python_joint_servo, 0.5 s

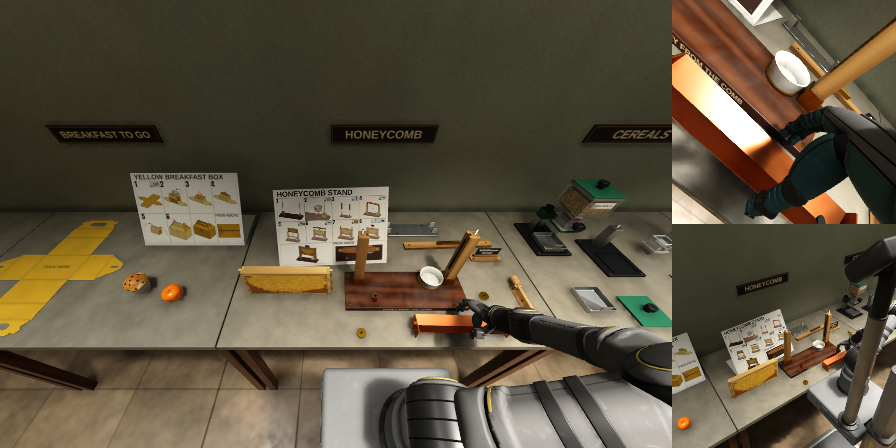R joints 96 42 41 126 24 9 -88, 325 -239 60, -8 6 -99, 100 0 -8, 72, tips 12 -3 105, 20 81 106, 5 82 105. Torso joints 589. Base. Head 0 45. Camera 20 158 784, 71 0 -71, 0 -100 0
arm.servo_j([1.678, 0.741, 0.721, 2.191, 0.425, 0.166, -1.543])
arm.gripper.move(0.072)
arm.move_thumb(0.012, -0.003, 0.105)
arm.move_index(0.020, 0.081, 0.106)
arm.move_middle(0.005, 0.082, 0.105)
torso.move(0.589)
base.move(0.000, 0.000, 0.000)
head.move(0.000, 0.785)

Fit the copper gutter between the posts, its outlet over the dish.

arm.servo_j([1.673, 0.904, 0.685, 2.155, 0.373, 0.068, -1.596])
arm.gripper.move(0.063)
arm.move_thumb(0.012, 0.002, 0.105)
arm.move_index(0.020, 0.077, 0.106)
arm.move_middle(0.005, 0.077, 0.105)
head.move(-0.002, 0.784)
